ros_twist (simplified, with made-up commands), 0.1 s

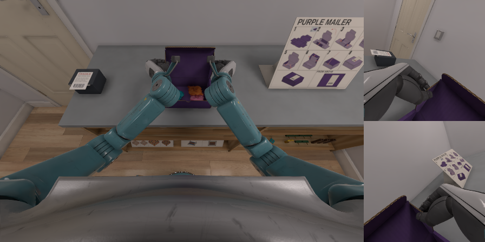R 604 -139 932, 85 35 -39, 38 -93 -1, 0, tips 16 36 124, 19 51 125, 5 50 125. L 607 72 931, 84 -36 -40, -40 -92 0, 0, tips 17 -38 124, 21 -52 124, 3 -51 125. Base. Head 0 63. Camera 157 0 1278, 45 0 -89, 0 -100 0

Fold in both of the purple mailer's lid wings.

right_twist: {linear: {x: -0.044, y: 0.001, z: -0.019}, angular: {x: -0.03, y: -0.13, z: -0.06}}
right_gripper: {position: 0.001}
right_thumb: {thumb_x: 0.000, thumb_y: 0.000, thumb_z: 0.000}
right_index: {index_x: 0.000, index_y: 0.000, index_z: 0.000}
right_middle: {middle_x: 0.000, middle_y: 0.000, middle_z: 0.000}
left_twist: {linear: {x: -0.043, y: 0.003, z: -0.018}, angular: {x: -0.01, y: -0.13, z: 0.06}}
left_gripper: {position: 0.000}
left_thumb: {thumb_x: 0.000, thumb_y: 0.000, thumb_z: 0.000}
left_index: {index_x: 0.000, index_y: 0.000, index_z: 0.000}
left_middle: {middle_x: 0.000, middle_y: 0.000, middle_z: 0.000}
cmd_vel: {linear: {x: 0.000, y: 0.000}, angular: {z: 0.00}}
head: {pan: 0.00, tilt: 0.00}
